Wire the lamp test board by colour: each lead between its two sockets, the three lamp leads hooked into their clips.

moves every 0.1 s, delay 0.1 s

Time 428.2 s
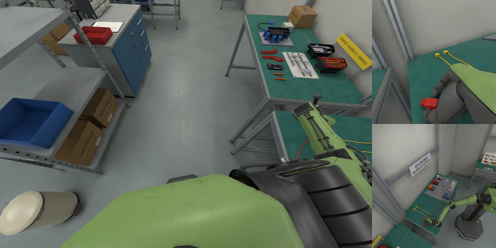C561 R678649336552569550573493433017t517525624i515570625m507544574r490540566e609599264

Ri500495500
Ri501495500
R501502498t498502500i501495500
Rt497502500i500495500
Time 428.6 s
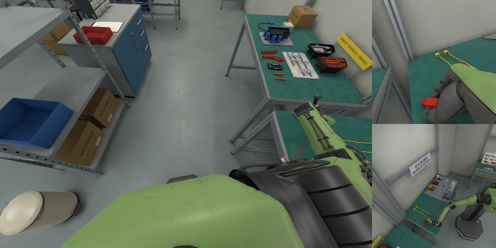C561 R678649336552569550574493433012t518527624i515565625m507544574r490540566e609599263

Rt497503500i500495500
Ri500495500
Rt497504500i501495500
Rt497504500
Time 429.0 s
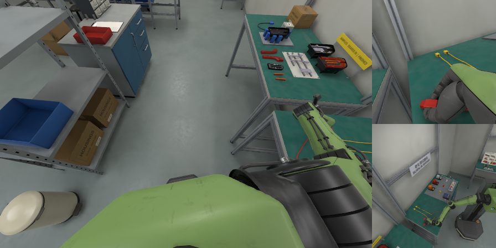C561 R678649336552569550574493433008t518528624i516559626m507544574r490540566e609599263

Rt497504499i501495498
Rt498511497i502489496m500500497r500500498
Rt499518494i503483493r500500497
Rt499519494m500500497
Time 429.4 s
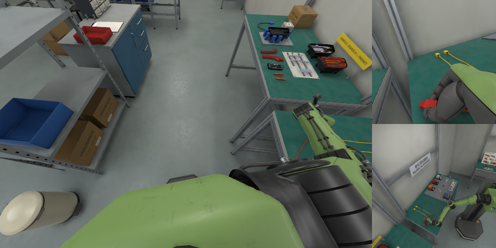C561 R678649336552569550574493433007t518529624i516557625m507544573r490540565e609599263

Rt498520494i502483493m500500497r500500497
Rt498518494m500500497r500500497
Rm500500497
Rm500500497r500500497
